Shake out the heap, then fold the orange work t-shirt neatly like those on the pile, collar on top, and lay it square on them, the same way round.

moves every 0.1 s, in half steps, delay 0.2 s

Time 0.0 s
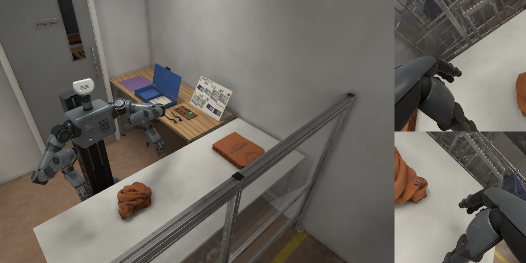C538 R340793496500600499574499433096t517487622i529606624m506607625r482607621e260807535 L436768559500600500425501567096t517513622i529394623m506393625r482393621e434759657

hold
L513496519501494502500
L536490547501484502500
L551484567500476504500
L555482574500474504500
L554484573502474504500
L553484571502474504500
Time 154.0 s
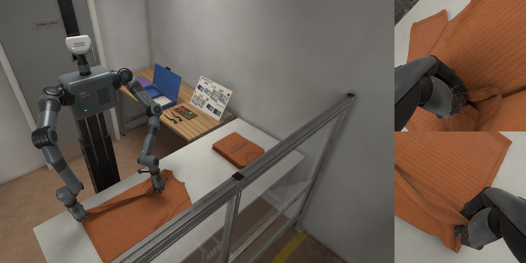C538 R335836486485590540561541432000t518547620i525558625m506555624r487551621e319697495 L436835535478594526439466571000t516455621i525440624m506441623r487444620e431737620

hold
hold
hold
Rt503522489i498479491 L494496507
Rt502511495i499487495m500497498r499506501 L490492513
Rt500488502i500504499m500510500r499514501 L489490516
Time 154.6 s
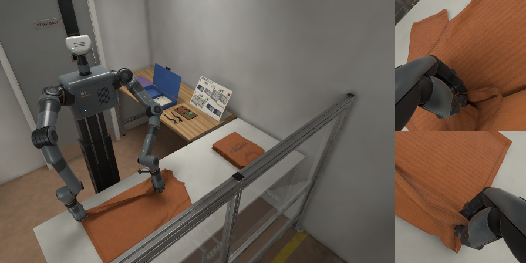C538 R335836486485590540561541432000t518547620i525559625m506555624r487551621e319697495 L436834535478594526439466571000t516455621i525440624m506441623r487444620e432737620

Rt499472503i501515499m500519500r498519501 L488492516
Rt499468504i502517499m500519500r498520500 L488492516
Rr499513499 L488492516
Rt500491500i501506500m500504500 L489492516
Rt500499500i500501500 L489494514
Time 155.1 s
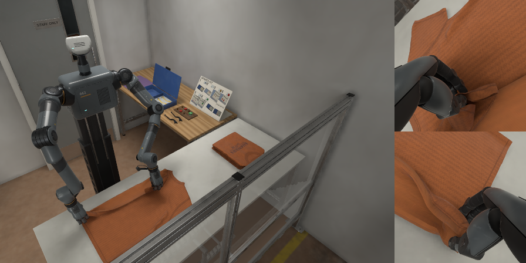C538 R335836486485590540561541432040t517519624i526575624m506575624r485574622e319697495 L433832540478594526439466571000t516455621i525440624m506441623r487444620e433737626

L492500508
L499508503
L502512499
L502512499
L499512498
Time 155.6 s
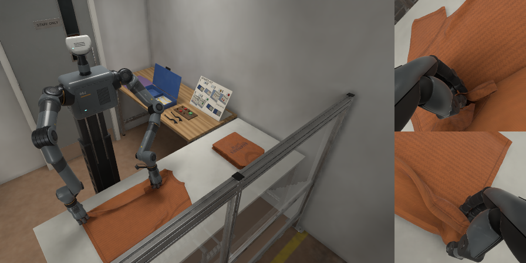C538 R335836486485590540561541432042t517517624i526576624m506576624r485576621e319697495 L431833541478594526439466571000t516455621i525440624m506441623r487444620e433738627

L499512498
hold
hold
hold
hold
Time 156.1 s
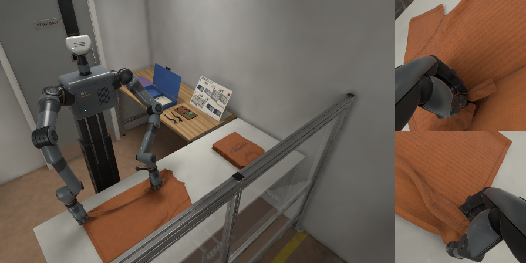C538 R335836486485590540561541432042t517517624i526576624m506576624r485576621e319697495 L431835541478594526439466571000t516455621i525440624m506441623r487444620e432738626

hold
R491498489
R481494478
R475492474 L500500500
R475492474
R477494473
R479494472
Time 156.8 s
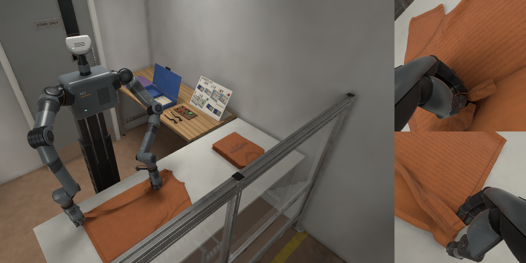C538 R330835481485590540561541432042t517518624i526576624m506576624r485576621e314696493 L431835541478594526439466571000t516455621i525440624m506441623r487444620e432738626

R477492473
R478488475497500499500t500497500i500503500m500503500r500503500
R485472476489500496500t500495500i500505500m500505500r500505500
R492452477481498495500
R495444478476498495500
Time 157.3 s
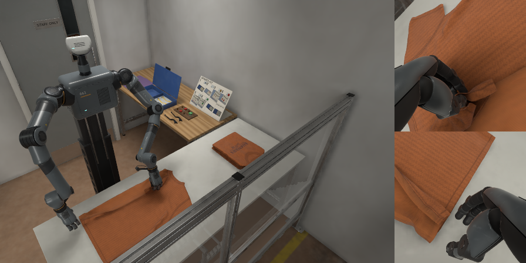C538 R325831474486592537561538431046t517515624i526579624m506578624r485578621e306693492 L431835541478594526439466571000t516455621i525440624m506441623r487444620e432738626

R495444478475498493500
R494456481480498494500
R495478489
R497494497
hold
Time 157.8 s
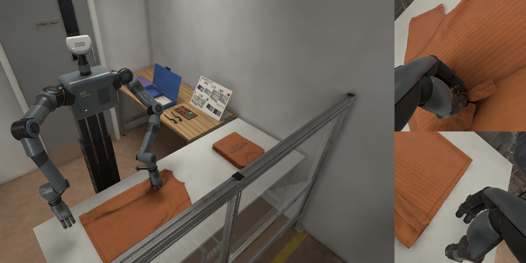C538 R324819468490598519564521426051t517513624i527581624m506581624r484581621e303682491 L431835541478594526439466571000t516455621i525440624m506441623r487444620e432738626

hold
hold
L507502495497500499500
L510504487497500497500
L512506482495500498500
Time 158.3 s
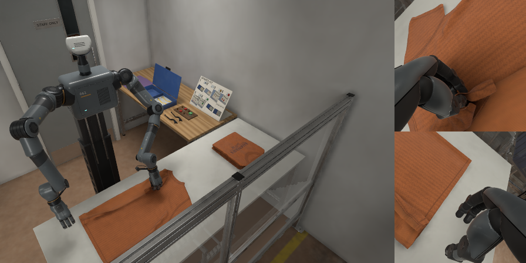C538 R324819468490597520564522426051t517513624i527581624m506581624r484581621e303681491 L432835541478594526439466571000t516455621i525440624m506441623r487444620e432738626

L512506484495500498500
L513506485496500495500
L515506485496500495500
L512506484494500496500
L511504484
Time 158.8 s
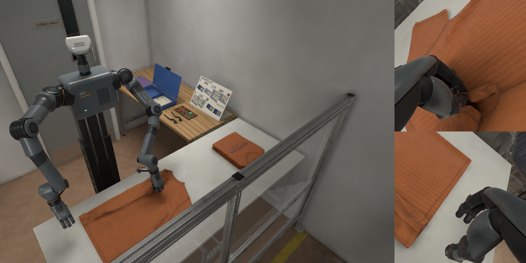C538 R324819468490597520564522426051t517513624i527581624m506581624r484581621e303681491 L436837536481596522438471573000t516455621i525440624m506441623r487444620e430739623

R500500500 L508502492497498497500
L503500497
L500500500500500500500
hold
hold
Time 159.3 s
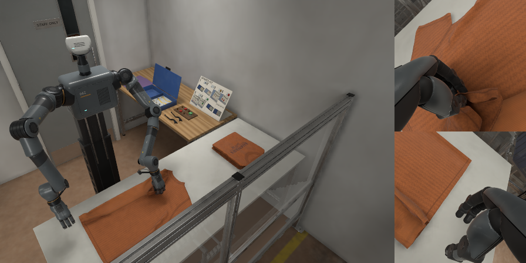C538 R324820468490597520564522426051t517513624i527581624m506581624r484581621e303681491 L437837534483597519437474573000t516455621i525440624m506441623r487444620e429740622

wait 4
Lt503484492i499512495m500503498r500497501
Lt501505500i500498499m500493500r499490501
Lt500524503i501487501m500485501r498482500
Lt501528503i501484501m500484501r499486500
Lt500524502i501486501m500489501r499490500
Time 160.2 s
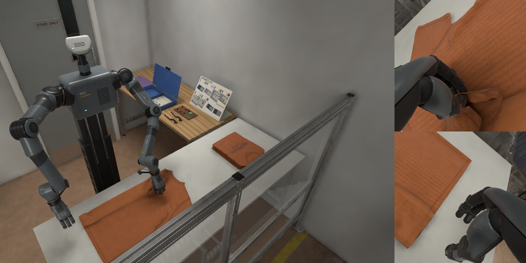C538 R324819468490597520564522426051t517513624i527581624m506581624r484581621e303681491 L437837534482596520437474573008t517460621i525437623m506434623r486434621e429740622

Lt500511500i501494500
Lt500503500i500499500m500499500
hold
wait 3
L508500492493500494500e502498499
L515500485489500490500
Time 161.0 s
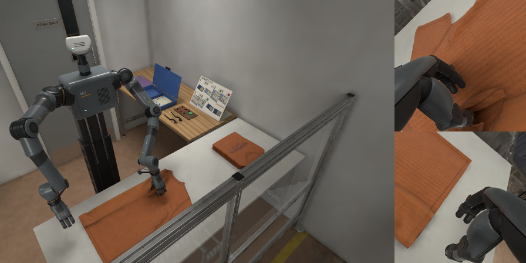C538 R324819468490597520564522426051t517513624i527581624m506581624r484581621e303681491 L437837534482596520437474573042t517483623i526424625m506424624r485424621e429740622

L519500483488500488500
L516500482486500489500
L518500481486500489500
L519500483486500489500
L518498481485500487500
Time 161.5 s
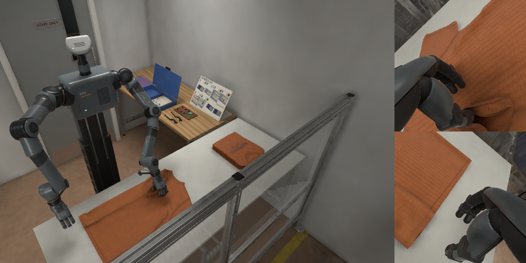C538 R324819468490597520564522426051t517513624i527581624m506581624r484581621e303681491 L442837529491599510435487575042t517483623i526424625m506424624r485424621e427741621

L516498482486500489500
L520494485490500491500
L520488487492500492500
L521484484493500494500
L521484484494500496500
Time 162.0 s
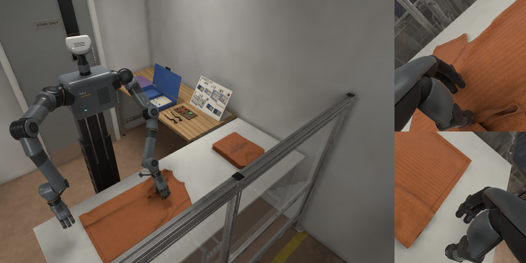C538 R324819468490597520564522426051t517513624i527581624m506581624r484581621e303681491 L447837524501600499435501576042t517483623i526424625m506424624r485424621e425742621

L521484484493500494500
L523482488493500494500t500503500i500497500m500497500r500497500
L531472506496504495500t500508500i501491500m500492500r499491500
L540460526497510497500t500510500i501490500m500491500r499490500e549474542
L545454537497514499500m500493500
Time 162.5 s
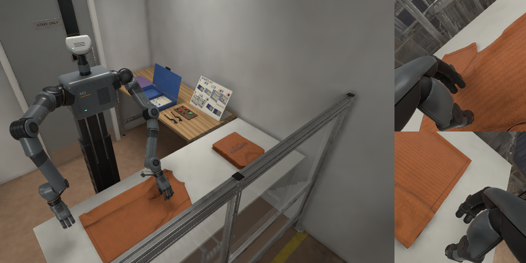C538 R324820468490597520564522426051t517513624i527581624m506581624r484581621e303681491 L452833521505600494435508576043t517483623i526424625m506423624r485424621e425742620

L546452539497514499500
L545454537497514499500
L545456537497514499500
L544454535497514499500
L542454536497512499500
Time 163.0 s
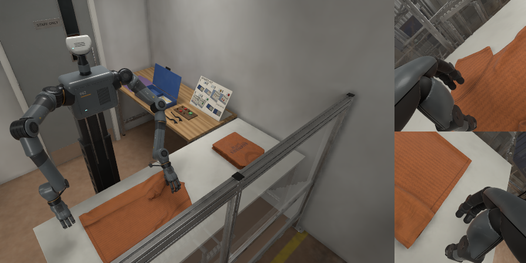C538 R324819468490597520564522426051t517513624i527581624m506581624r484581621e303681491 L464821529507599490444512582062t517493623i527414625m506414624r484414621e438734632

L544454535497512499500
L545454537497514499500
L545454537497514499500
L544454535497512499500
L544454535497512499500
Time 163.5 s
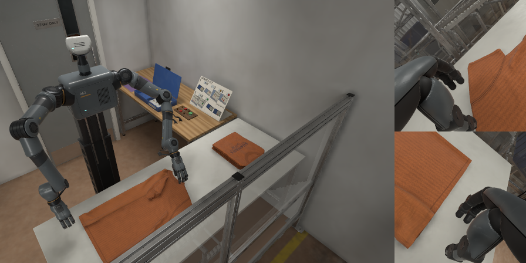C538 R324819468490597520564522426051t517513624i527581624m506581624r484581621e303681491 L477807540507599487456515589062t517493623i527414625m506414624r484414621e448719645

L541458534497512499500
L524472520497508499500
L508490508
hold
hold
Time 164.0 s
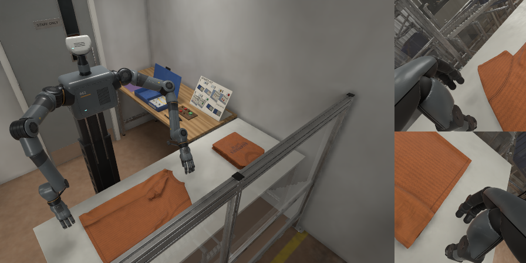C538 R324819468490597520564522426051t517513624i527581624m506581624r484581621e303681491 L486797547506598484465518592062t517493623i527414625m506414624r484414621e452710651

hold
L500500500
R501500502
R509500505502498499500
R521502513505496496500
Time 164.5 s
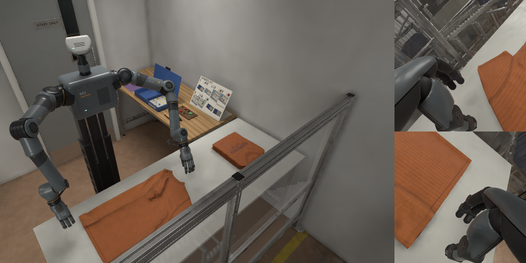C538 R324820468490597520564522426051t517513624i527581624m506581624r484581621e303681491 L486797547506598484465517592062t517493623i527414625m506414624r484414621e452710651

R536504521509492492500
R549504531513490490500
R562500536517488488500
R571498543519484487500
R580492548520482487500
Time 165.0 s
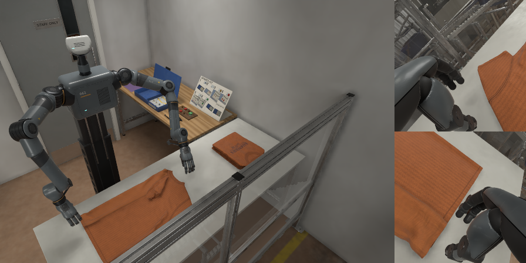C538 R335820475494596529571524434051t517513624i527581624m506581624r484581621e301684491 L486797547506598484465517592062t517493623i527414625m506414624r484414621e452710651

R585486550523480488500
R589480548521478489500
R587472545519476489500e484520503
R584464537516476491500e477524503
R577458525510476493500e476528504
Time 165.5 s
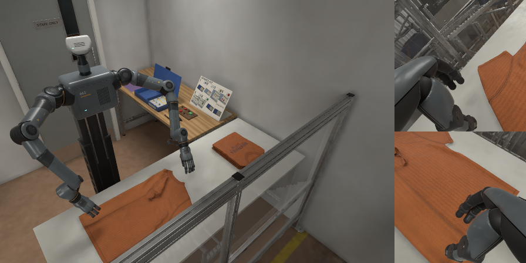C538 R355817487497590544583527452051t517513624i527581624m506581624r484581621e301687492 L486797547506598484465517592062t517493623i527414625m506414624r484414621e452710651

R571452512507478495500e478526505
R563446494500480500500e476526506
R557440475493484503500e476524506
R549438463486488504500e481526506
R548432455482492504500e484526507
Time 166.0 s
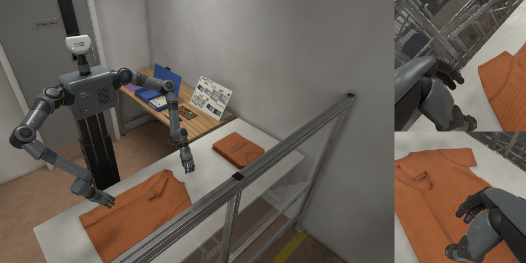C538 R374804491489587548592527472051t517513624i527581624m506581624r484581621e295694493 L486797547506598484465518592062t517493623i527414625m506414624r484414621e452710651

R545428449479496503500e486528508
R544426452478500501500e489534509
R544422457478502499500e490534511
R541420458478504494500e492536512
R533418457479508492500e494542516
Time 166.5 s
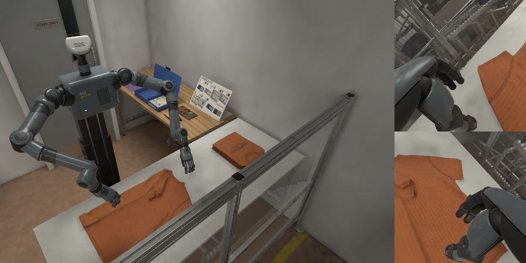C538 R387783477485594530592524470051t517513624i527581624m506581624r484581621e291703495 L486797547506598484465517592062t517493623i527414625m506414624r484414621e452710651

R522420455481512491500e493546518
R509422450482516493500e493542518
R493424444482520493500e492536517
R481430441484522494500e490534517
R467436440487524495500e490532517 L500500500
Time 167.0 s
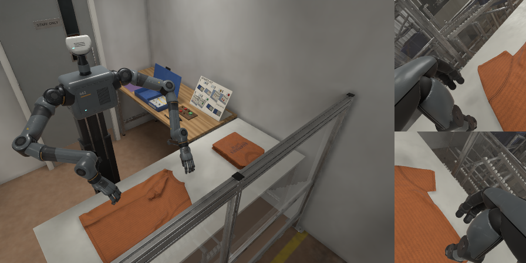C538 R392762463494599513589512455051t517513624i527581624m506581624r484581621e289714500 L486797547506598484465517592062t517493623i527414625m506414624r484414621e452710651

R457444442488526497500e490530517
R452450445488526499500e490526517
R448458451490524498500e490524517
R451466458493522499500e491520515
R454474465494522501500e492516512
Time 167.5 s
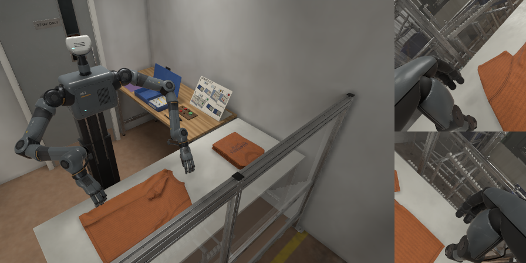C538 R380748448500600504576503435051t517513624i527581624m506581624r484581621e286722505 L486797547506598484465517592062t517493623i527414625m506414624r484414621e452710650

R459478472496518500500e493512510
R469484479498512501500e495510509
R479490487498508501500e498506505
hold
R497500499
